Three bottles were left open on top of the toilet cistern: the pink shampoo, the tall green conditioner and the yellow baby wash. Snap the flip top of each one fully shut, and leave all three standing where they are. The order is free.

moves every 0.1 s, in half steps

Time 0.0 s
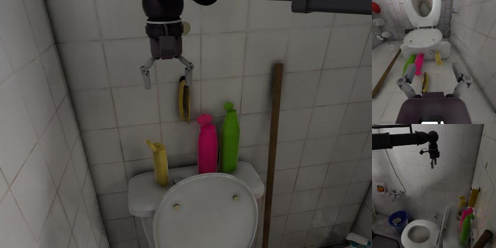C530 R489549373500600500401500483070e507500355

R500500500500500500460
R513500513503496503460
R534500534509490508460
R554498556513488510460
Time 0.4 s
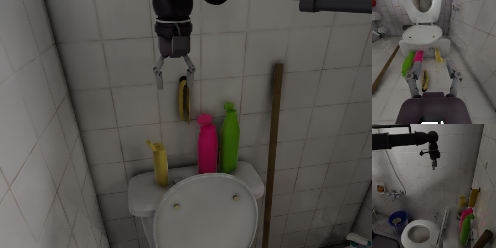C530 R494549378497600504402498478044e511500357

R569498570513488510460
R574496577515490508463
R577496577516492507500
R578494578518492506500
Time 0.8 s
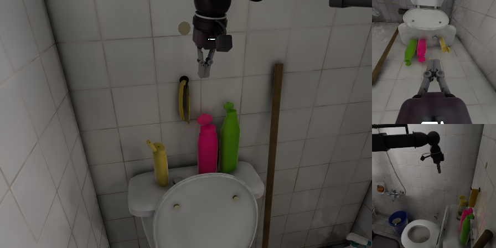C530 R510548394490598515404494471000e527500365

R577494577517490504500
R575494578517490502500
R576492580518490500500
R578492578520492502500
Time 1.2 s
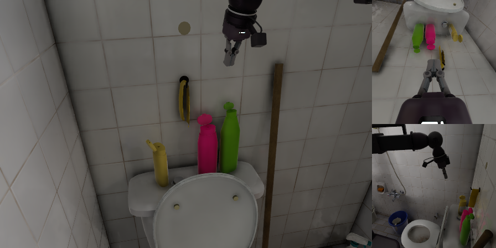C530 R527547411486596526407497463000e544500375

R577490577518492500500
R566490567520488499500
R549490553520486496500
R528492531516490497500
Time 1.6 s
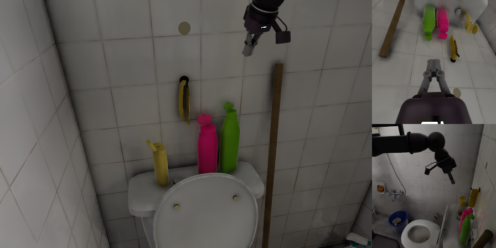C530 R540545424485591538411503455000e557500382

R513494513
R501498502502498499500
hold
R499500498500500500500
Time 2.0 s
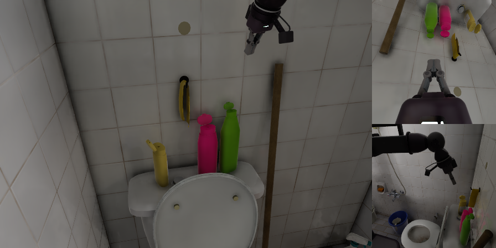C530 R541544424484591539411505454000e558500383

R500502500
R500510500e500510500
R500522500e500522500
R500534500e499534498
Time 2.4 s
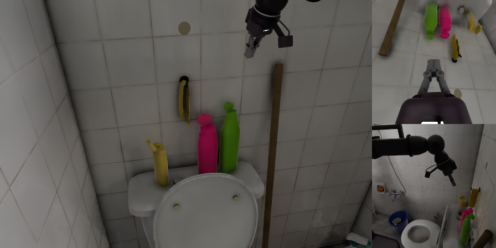C530 R541547424484591539411504454000e558502383

R500542500e498540501
R500550500e497544503
R500558500e497544505
R500558500e497544505
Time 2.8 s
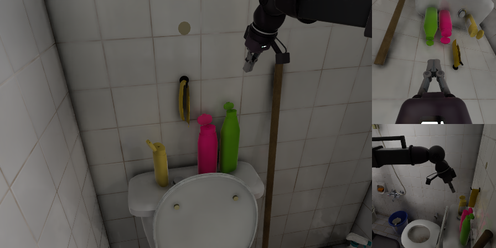C530 R541558424485591538411504454000e558512383

R500556500e498544501
R500556500e498544501
R500554500e498544501
R500554500e500544500
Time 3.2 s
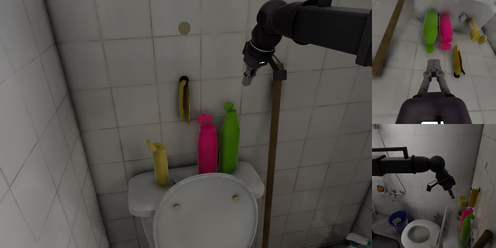C530 R541568424485591538411504454000e558522383

R500554500e500544500
R500556500e498544501
R500554500e498544501
R500556500e498544501
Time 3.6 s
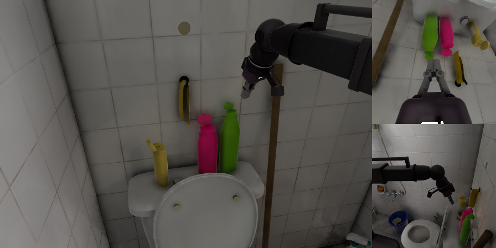C530 R541576424485591538411504454000e558532383

R500556500e498544501
R500554500e500544500
R500554500e500544500
R500554500e500544500
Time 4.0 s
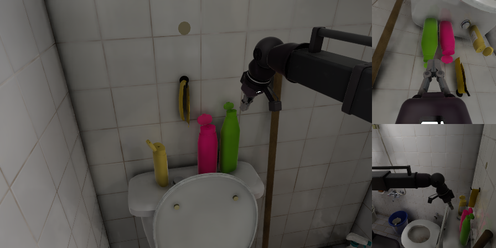C530 R541588424485591538411504454000e558542383

R500552500e500544500
R500546500e500544497
R500536500e502538496
R500520500e500522497
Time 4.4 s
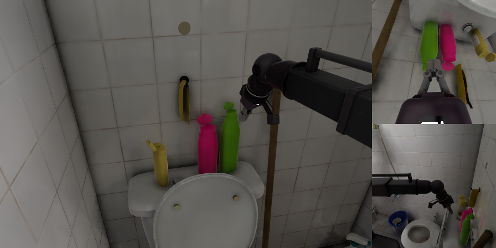C530 R541596424484591539411504454000e558551383

R500506500
hold
hold
hold
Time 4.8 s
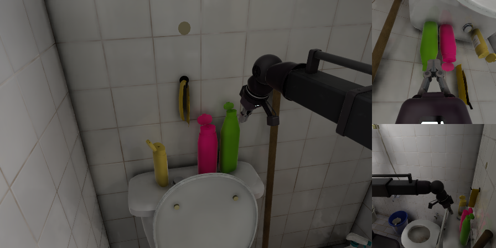C530 R541596424484591539411504454000e558552383

R493492526509502505500
R483482555520504509500
R479478578525504511500
R476478590523504512500
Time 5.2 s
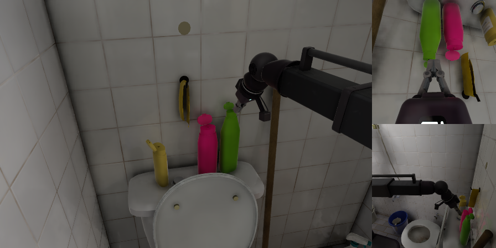C530 R537593437480583552410505457000e557552388

R474484594515504508500
R474494591505504503500
R480498576500504503500
R488498554500504503500
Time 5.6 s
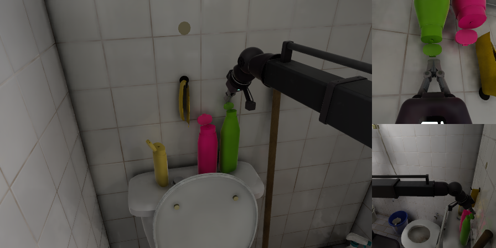C530 R532591455478580555409503460000e553552404

R493498526
hold
hold
hold
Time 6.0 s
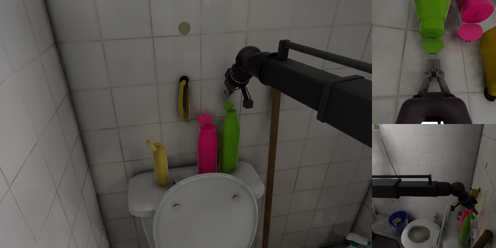C530 R532591457479580556408503460000e552552407

R501514502488500495500
R501526504474500490500
R498526507473500489500
R498520504477500491500
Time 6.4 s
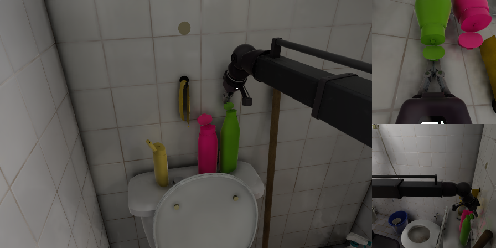C530 R532596458484589542408503460000e550552413

R502508496
R504498492501500502500
R505490488511500504500
R506488485514500504500
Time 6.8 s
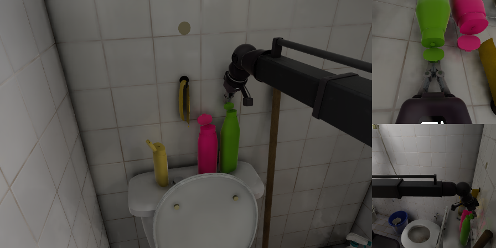C530 R533595456483588544408503460000e550552413

R507490484512500505500
R509490482511500504500
R510494481
R509498480
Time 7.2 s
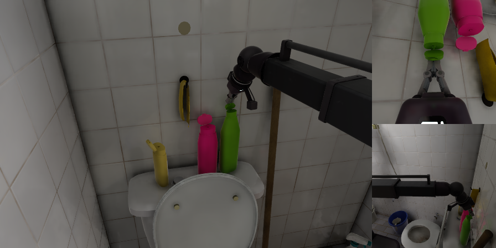C530 R534594452482585549408503460000e553552406

R510504481497500500500
R509508482490500498500
R507512486486500496500
R505512491485500494500
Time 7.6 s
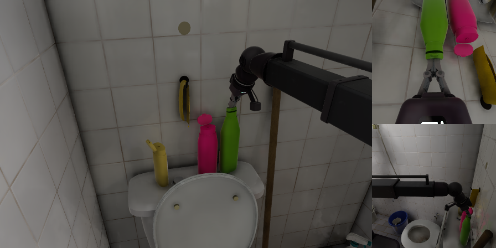C530 R536595449483589543408502460000e554552404

R503510495491500495500
hold
R500496500507500502500
R500490500515500506500
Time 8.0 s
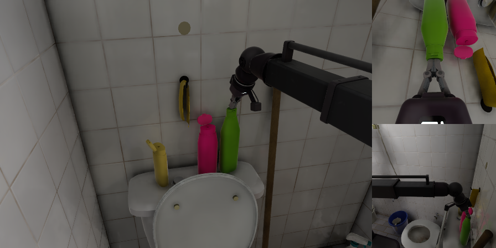C530 R536595448484588544408503460000e554552405

R500484497516500507500
R500482497515500506500
R500490500509500505500
R500496500504500502500
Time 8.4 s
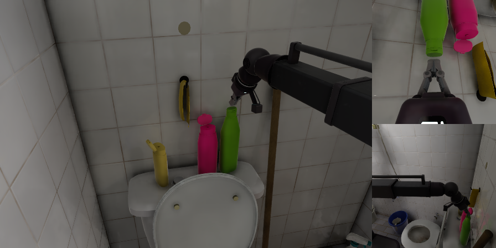C530 R536593448480584551408503460000e555552400

hold
hold
R479500507500502503500
R459500513498504504500
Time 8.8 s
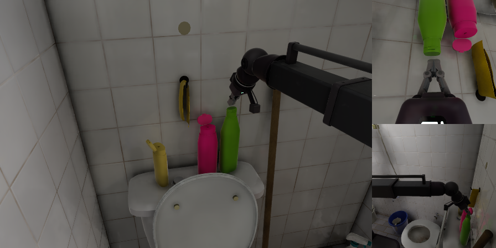C530 R534593448480583552408502461000e554552400

R440500519497504505500
R430500519498502507500
R427498519498502507500
R430500519
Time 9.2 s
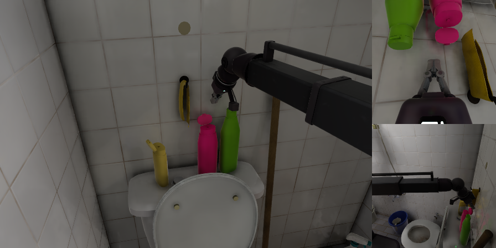C530 R519593453477583551407497463000e543552405

R442500514498502504500
R459500510498504507500
R478498505
hold
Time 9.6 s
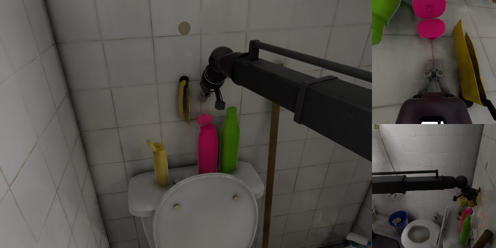C530 R511593455476583550407494465000e535552408

hold
hold
R500506500
R500518500e500518500
R500534500e498532501
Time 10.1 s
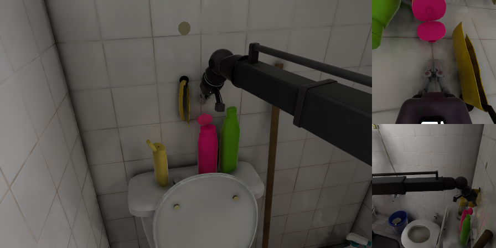C530 R511595455476583550407494465000e535554408

R500544500e498542501
R500542500e500542500
R500530500e500530500
hold
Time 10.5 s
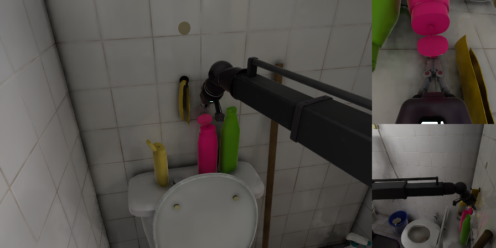C530 R511603455476583550407494465000e535562408

R500502500
hold
hold
R500504500497500500500
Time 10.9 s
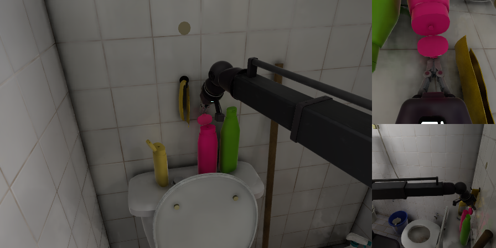C530 R511603455476583550407494465000e535562408

R500512503488500495500
R499518506481500490500
R498512501
R504502492499500498500
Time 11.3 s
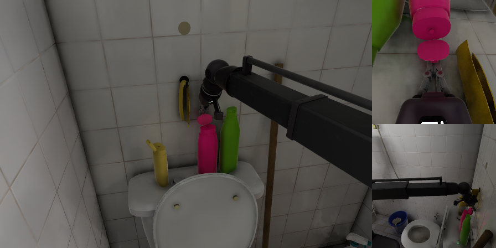C530 R511605455480588542406495465000e533562412

R507494484505500503500
R507492481509500505500
R508492478508500504500
R508494475505500503500
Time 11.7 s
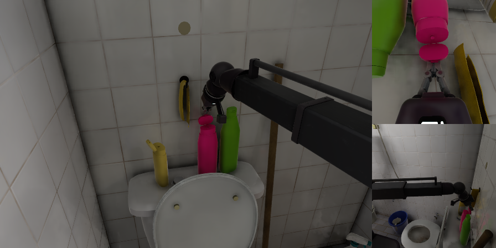C530 R513604450477585547406495465000e535562406

R510500474500498500500
R510508474495498497500
R508514478486500493500
R506518482478500489500
